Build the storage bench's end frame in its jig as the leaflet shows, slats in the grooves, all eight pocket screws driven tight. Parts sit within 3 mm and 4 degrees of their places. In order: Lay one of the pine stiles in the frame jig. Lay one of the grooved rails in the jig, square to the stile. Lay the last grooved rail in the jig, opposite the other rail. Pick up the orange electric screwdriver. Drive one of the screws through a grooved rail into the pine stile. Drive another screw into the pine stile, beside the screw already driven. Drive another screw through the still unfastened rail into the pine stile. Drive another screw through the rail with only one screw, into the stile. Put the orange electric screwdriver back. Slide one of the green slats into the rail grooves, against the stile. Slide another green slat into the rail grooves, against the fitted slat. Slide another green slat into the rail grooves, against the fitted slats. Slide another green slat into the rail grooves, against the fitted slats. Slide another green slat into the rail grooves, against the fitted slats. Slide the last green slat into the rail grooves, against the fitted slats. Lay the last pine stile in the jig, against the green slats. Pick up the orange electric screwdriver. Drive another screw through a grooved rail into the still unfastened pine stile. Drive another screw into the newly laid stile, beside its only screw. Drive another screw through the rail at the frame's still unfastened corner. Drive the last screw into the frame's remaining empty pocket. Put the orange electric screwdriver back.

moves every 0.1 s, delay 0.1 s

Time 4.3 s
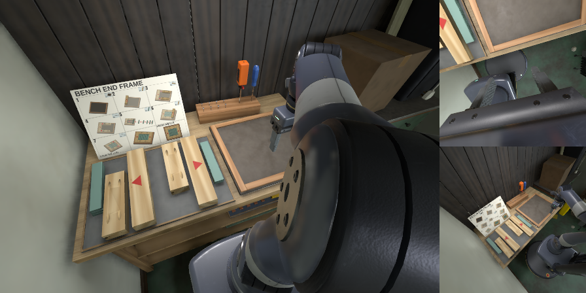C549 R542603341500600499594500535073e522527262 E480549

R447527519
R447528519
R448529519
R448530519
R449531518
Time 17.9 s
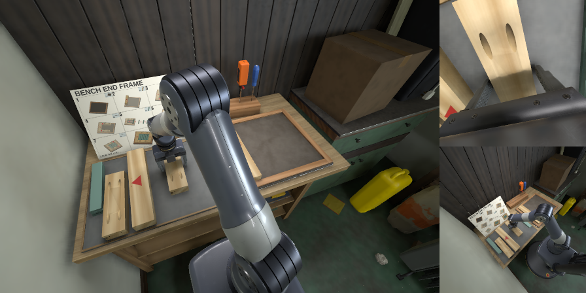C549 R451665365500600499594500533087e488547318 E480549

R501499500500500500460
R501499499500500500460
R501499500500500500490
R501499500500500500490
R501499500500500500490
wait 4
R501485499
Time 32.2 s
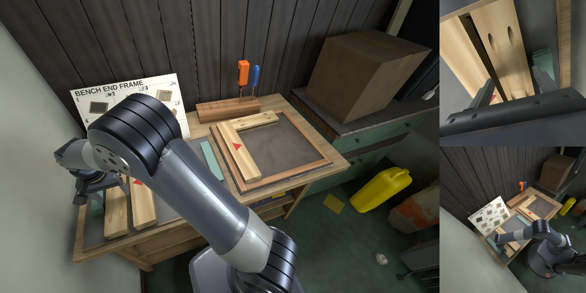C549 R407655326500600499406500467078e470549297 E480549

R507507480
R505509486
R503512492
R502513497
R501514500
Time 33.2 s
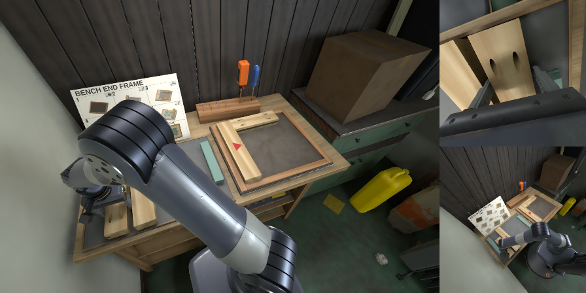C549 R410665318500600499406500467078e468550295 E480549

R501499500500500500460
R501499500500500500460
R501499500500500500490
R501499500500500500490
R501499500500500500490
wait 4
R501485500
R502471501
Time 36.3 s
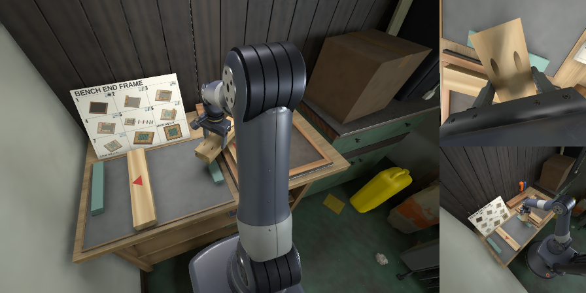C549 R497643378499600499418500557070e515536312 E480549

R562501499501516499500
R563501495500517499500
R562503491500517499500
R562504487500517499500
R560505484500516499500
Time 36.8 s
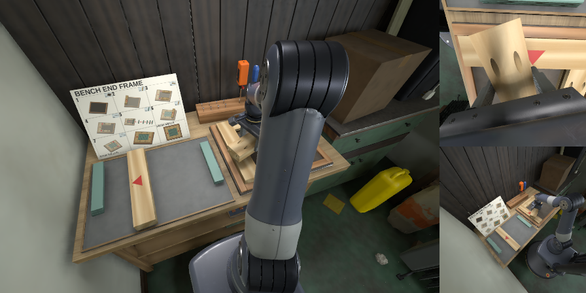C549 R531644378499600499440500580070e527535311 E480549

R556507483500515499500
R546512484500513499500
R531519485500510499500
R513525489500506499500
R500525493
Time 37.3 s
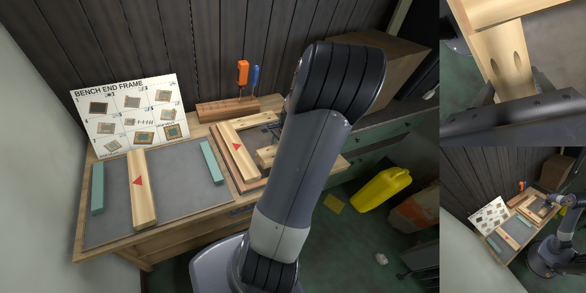C549 R558650369499600499464500593070e537536310 E480549

R496515496
R498504498
R499499500501501500500
hold
hold
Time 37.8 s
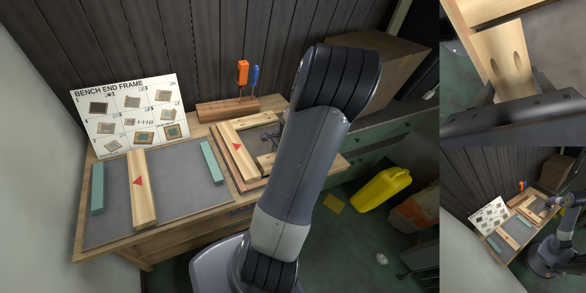C549 R558658367499600500466500594070e539538313 E480549

R500499499
hold
R500501499
R499505499500499499500
R498508499
R498508499
R497505497
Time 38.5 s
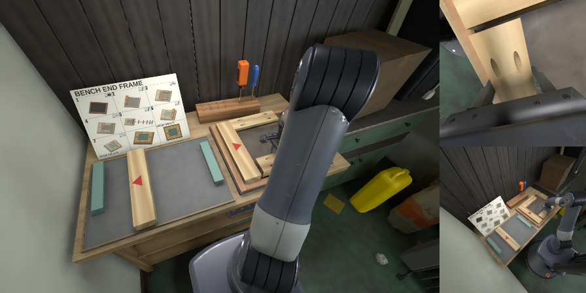C549 R557660367500600500465500594070e539538315 E480549

R494502494
R494500494
R497499496
R499499496
hold
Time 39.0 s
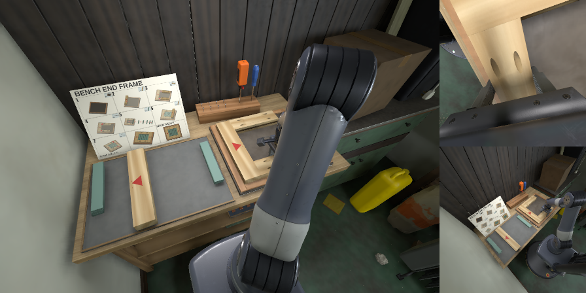C549 R555662366500600500466500594070e538538315 E480549

R500499498
hold
R500500499499500500512
hold
hold
hold
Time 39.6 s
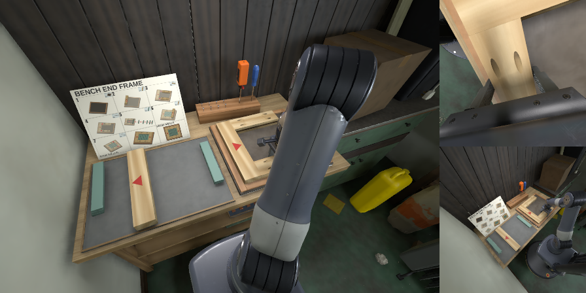C549 R556662365500600499466501594079e539538315 E480549

hold
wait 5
R500486500
R499472500501500500482
R498461504504502502500
R496458510507505504500
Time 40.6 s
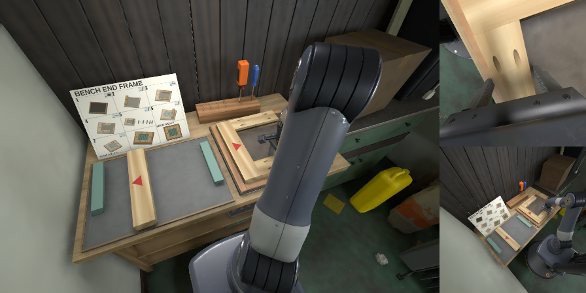C549 R555656365500600500466500594080e537536311 E480549

R494468518512509507500
R491480525517512509500
R490485530520514511500
R490484534522517512500
R490483536521518512500
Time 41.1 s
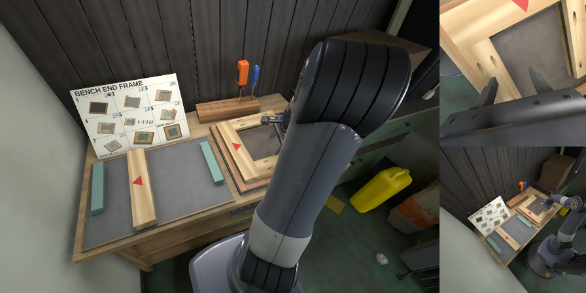C549 R551641377488596526485472595064e535531300 E480549

R489482538520518513500
R488482540519519514500
R488482541517520516500
R487483542515519518500
R487483543513517520500
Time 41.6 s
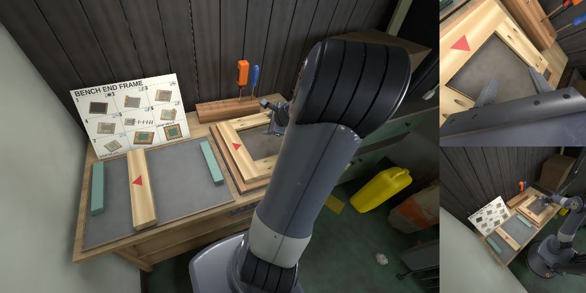C549 R545631398483576563529443577064e534532301 E480549

R486485542511516523500
R486485541511514524500
R486486540510511525500
R486488539510509527500
R487489537511508527500
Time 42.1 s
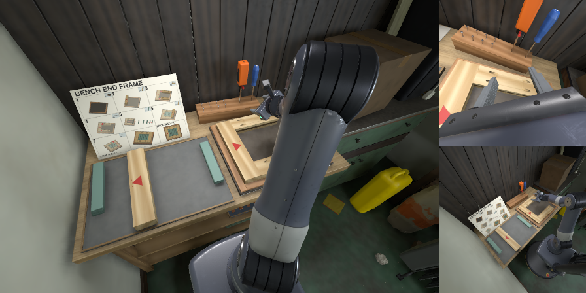C549 R538623420477552582571452551064e535536312 E480549

R488489536512507526500
R488489536514506526500
R489490534514506526500
R491492531514506523500
R492493527513505519500
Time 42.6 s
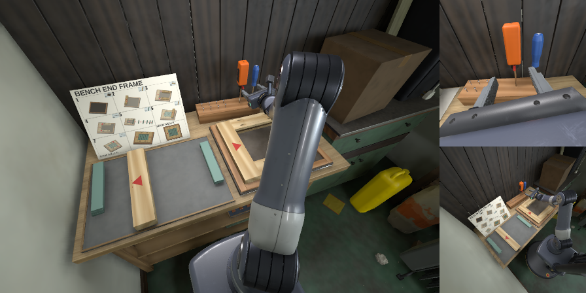C549 R532618440471519594593485532064e536546328 E480549

R492495527509503512500
R493497527504501506500
R495498516
R499499504
R500498499501500500500
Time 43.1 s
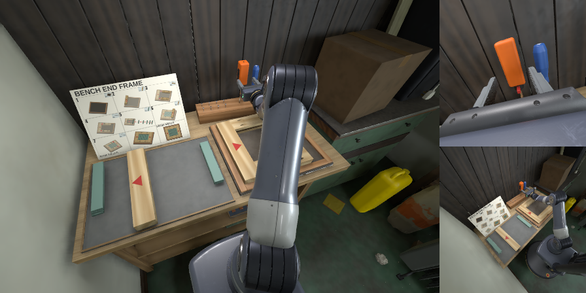C549 R528616454473501596596500527064e534556339 E480549

hold
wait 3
R500499498
hold
hold
hold
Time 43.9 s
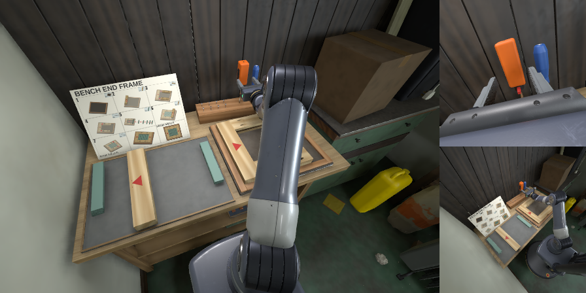C549 R528616454473500596596500527064e534556339 E480549

R497499512500501500500
R494499524
R492500528
R493500525500500501500
R494500522
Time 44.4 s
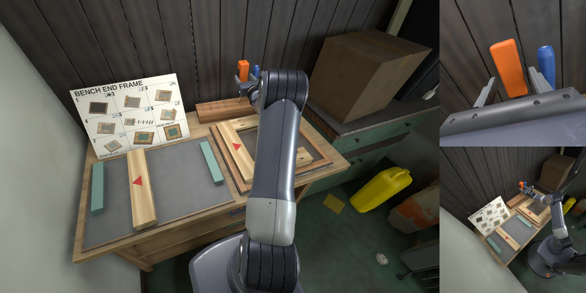C549 R525616464474500597597500526064e533561343 E480549

R495499518
R498498510
hold
hold
hold
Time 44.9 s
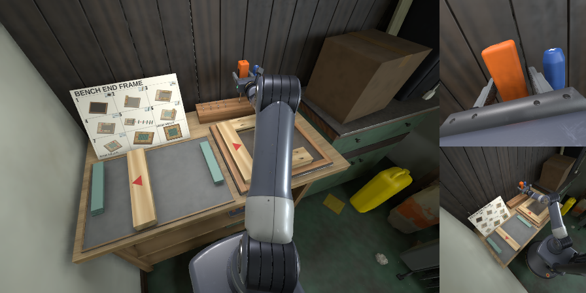C549 R523616471474500597597501526064e532566347 E480549

R500499499500500500460
R500499499500500500460
R500499499500500500460
R500499498501500500460
R500499498501500500460
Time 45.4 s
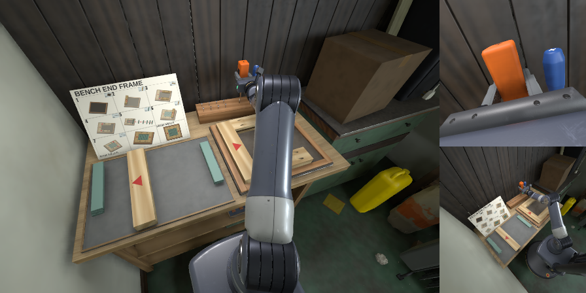C549 R523616471474500597597501526042e532566347 E480549

R500499499500500500490
R500499499500500500490
R500499499500500500490
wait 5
R501488499
R501475499
R500464498
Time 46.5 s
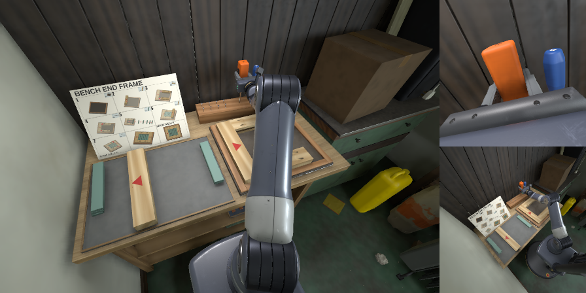C549 R523615471474500597597501526042e532565346 E480549

R500462498
R498459498500499500500
R494458498501496500500
R484470498501490500500
R474486498500484500500
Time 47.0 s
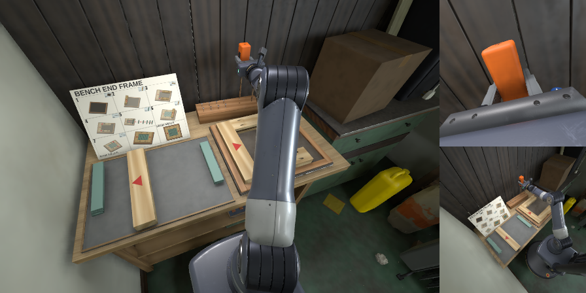C549 R522594471471499596596500529042e531557340 E480549

R466495497500480500500
R462498495500477500500
R465499495500478500500
R472500495500482500500
R481505496500488500500
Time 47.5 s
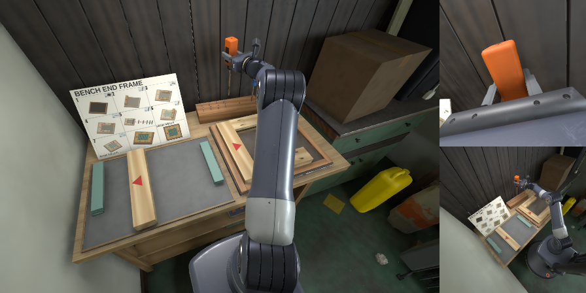C549 R505591470439500579579501561042e532562344 E480549

R488510497500493500500
R495507498501496500500
hold
R501498498500500500500
hold
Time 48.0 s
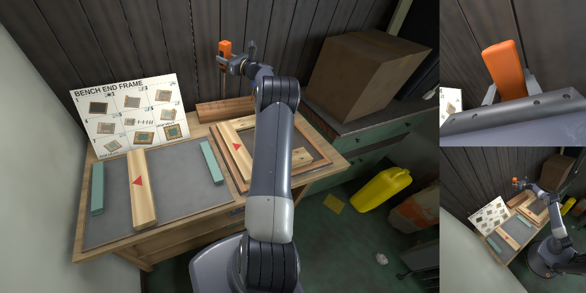C549 R499594469429500571571500571042e532567348 E480549

R500498499
hold
R500502499
R500504499
R500505499
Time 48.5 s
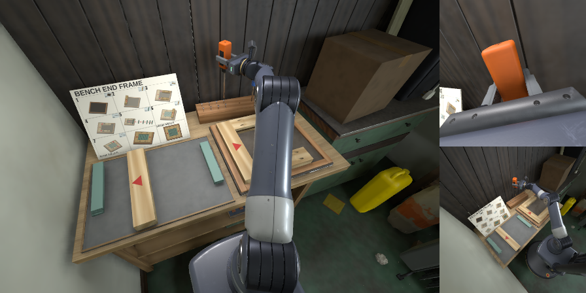C549 R499595469429500571571500571042e532567348 E480549

R500505499
R500505499
R500506499
hold
R500507499
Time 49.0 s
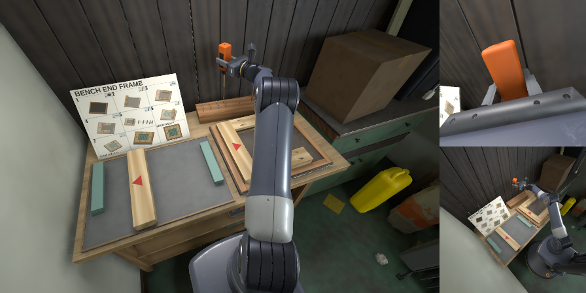C549 R499597469429499571571500571042e532568349 E480549

hold
hold
hold
R500504500
R500500500
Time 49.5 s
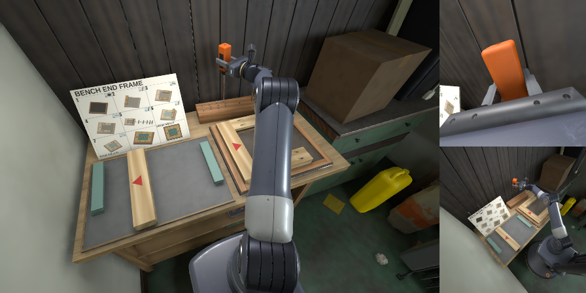C549 R499597469429499571571500571042e532568349 E480549

R500494499
R501482499
R501470498
R500466498
R500469499
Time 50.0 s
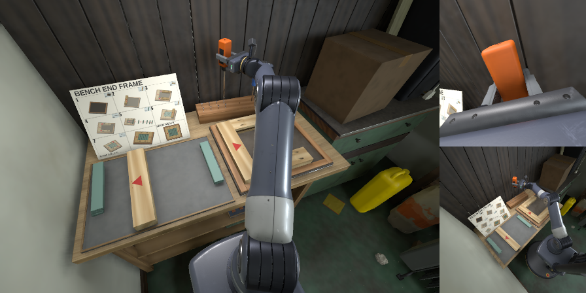C549 R499591469429500571571500571042e532566347 E480549

R500480499
hold
hold
hold
hold
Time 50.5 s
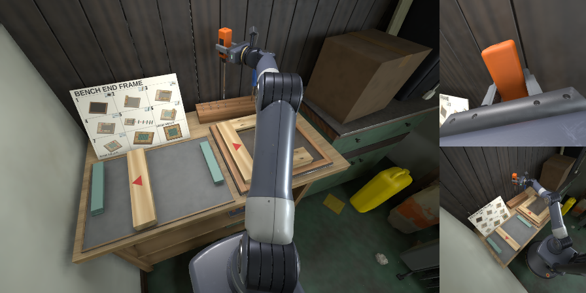C549 R499583469429500571571500571042e532564345 E480549

R508496490498502502500
R518493480496504503500
R529489469493507504500
R534489463491508506500
R538490459491508507500
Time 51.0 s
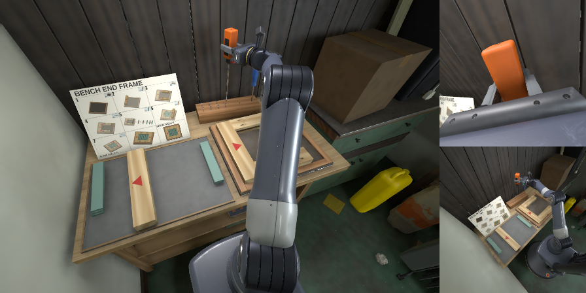C549 R506580461434502575575508566042e534554337 E480549

R542492458490509507500
R546499464488510508500
R551507471486512510500
R555516479486513510500
R556521484486513510500
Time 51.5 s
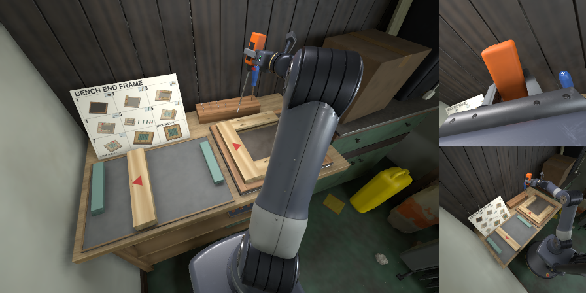C549 R530579442449510585583532546042e538540318 E480549

R556526485485513510500
R554527483486513510500
R553528480486513510500
R551529478486512509500
R549530477487512509500
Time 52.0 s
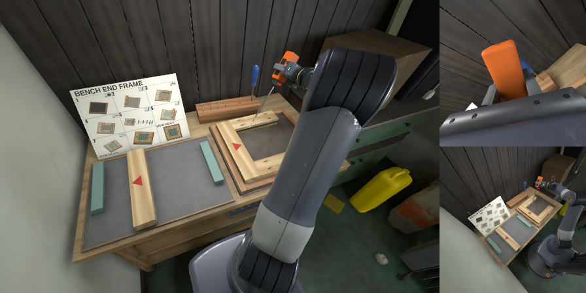C549 R560594433467526591581557514042e545539313 E480549

R548531474487512509500
R546531472487512509500
R543531470488511508500
R543532468488511508500
R541531467488511508500
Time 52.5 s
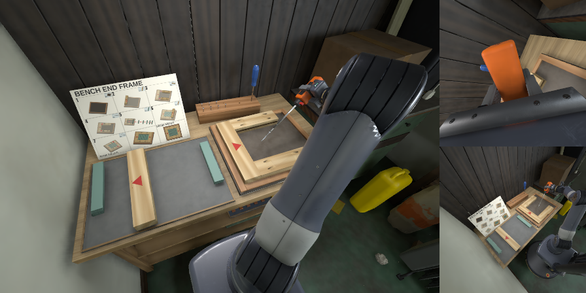C549 R586611418481544588570569481042e554540311 E480549

R539532464488511508500
R537531463488511508500
R536531461488511508500
R533530461489510507500
R523526467491508506500
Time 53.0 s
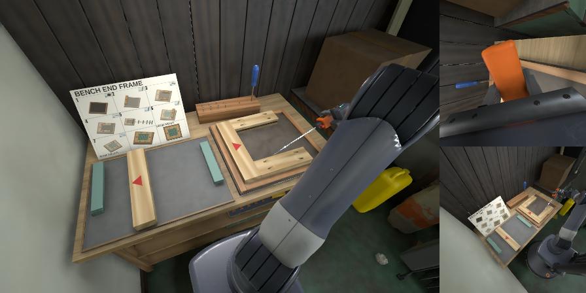C549 R608629399490561579552571452042e563543308 E480549

R513522473493506505500
R500515482496504503500
R490511489
R490505495
hold
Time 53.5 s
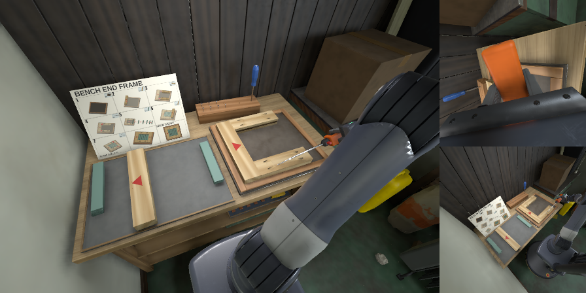C549 R613641386492568573541569440042e567545306 E480549

R499498500
hold
hold
hold
R499499500
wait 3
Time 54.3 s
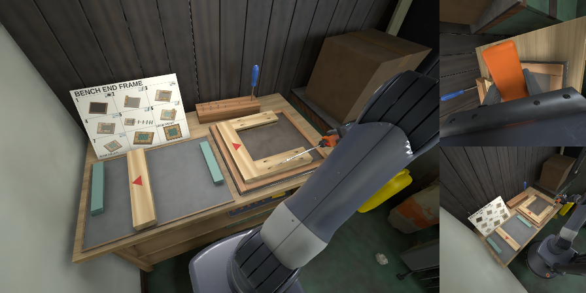C549 R612641386492568573541569440042e567545306 E480549

R494501498
R489503496
R486504495
R483504494
R482504493
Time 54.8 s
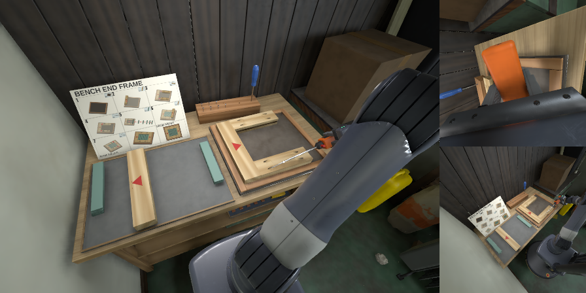C549 R608643385493568573541569440042e566544305 E480549

R483504493
R484504494
R486504495
R488503495
R489503495
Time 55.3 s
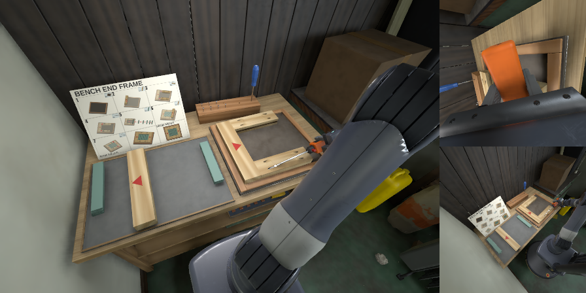C549 R599646382493568573541569440042e562541304 E480549

R489503496
R489503496
R490502496
R490503496
hold
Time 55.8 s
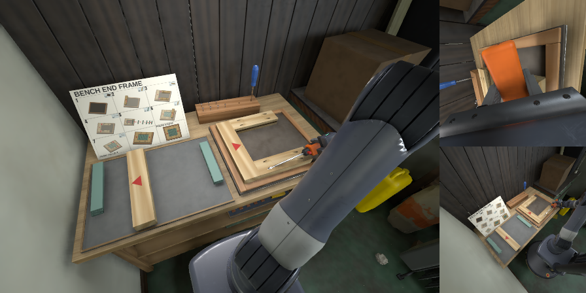C549 R595647380493568573540569440042e560540304 E480549

R490503497
R490503497
hold
R490503497
R489503497
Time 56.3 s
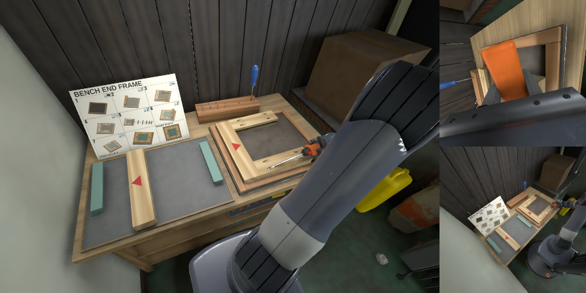C549 R595647380493568573540569440042e560540304 E480549

hold
hold
hold
R490504497
R490504496
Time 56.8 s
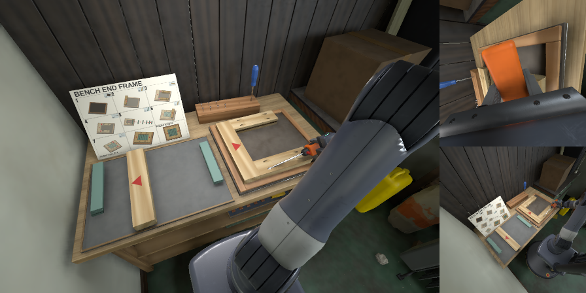C549 R594647380493568573541569440042e560540304 E480549

hold
R490503497
R489503497
hold
hold
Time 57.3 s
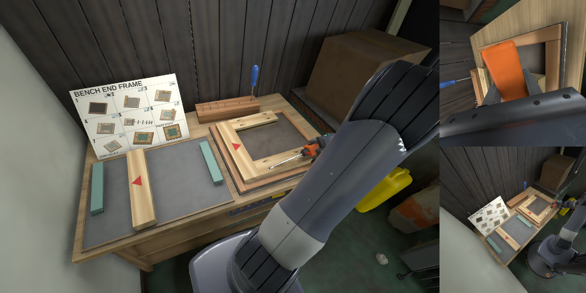C549 R594648380493568573540569440042e559540304 E480549

hold
R490503497
hold
hold
R490503497
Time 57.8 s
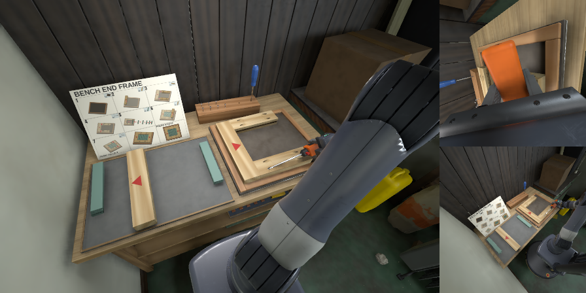C549 R594648380493568573540569440042e559540304 E480549

hold
hold
hold
R491503497
hold
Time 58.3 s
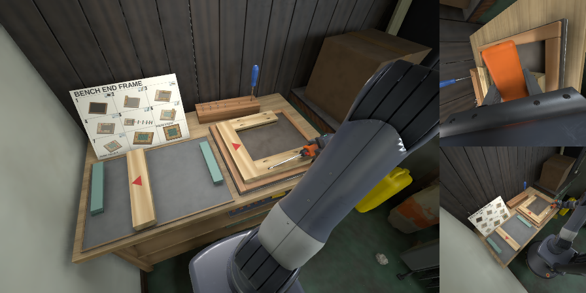C549 R593648379493568573540569440042e559540304 E480549

R491503497
hold
hold
R491502497
hold
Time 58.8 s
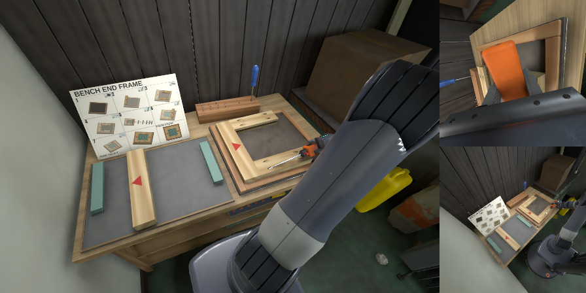C549 R593648379493568573540569440042e559540304 E480549

hold
R492503497
R492503497
hold
hold
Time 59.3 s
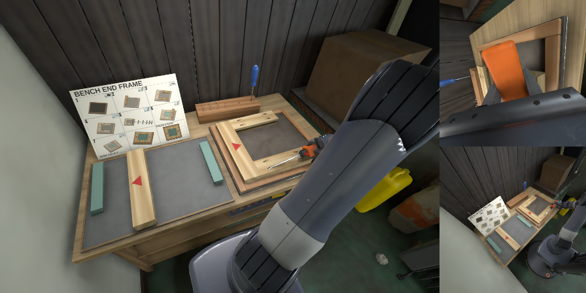C549 R592648379493568573540569440042e559540304 E480549

hold
hold
R492502498
R492502497
R492502497
